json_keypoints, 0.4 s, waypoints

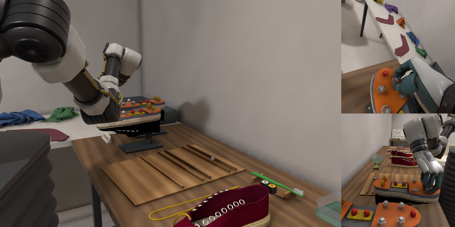R 615 -215 170, 0 1 -100, 53 85 1, 13, tips 15 30 125, 24 58 126, 7 59 126, -10 40 66, -21 39 59. Base. Camera -496 -360 418, 97 -9 -24, -10 -100 -1
{"arm": {"points": [614.8, -215.2, 289.5, 606.6, -228.7, 169.4, 624.2, -200.5, 169.7], "thumb": [14.5, 30.4, 124.7], "index": [24.3, 58.4, 126.2], "middle": [6.5, 59.2, 126.3], "ring": [-9.9, 40.3, 65.8], "little": [-21.5, 39.2, 59.2]}, "base": [0.0, 0.0, 0.000]}

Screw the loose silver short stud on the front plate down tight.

{"arm": {"points": [614.7, -216.2, 289.1, 609.0, -223.6, 169.1, 621.0, -207.6, 169.2], "thumb": [16.9, 50.2, 118.6], "index": [22.2, 50.9, 122.1], "middle": [5.3, 52.3, 121.5], "ring": [-9.9, 40.3, 62.8], "little": [-20.5, 39.2, 56.2]}}
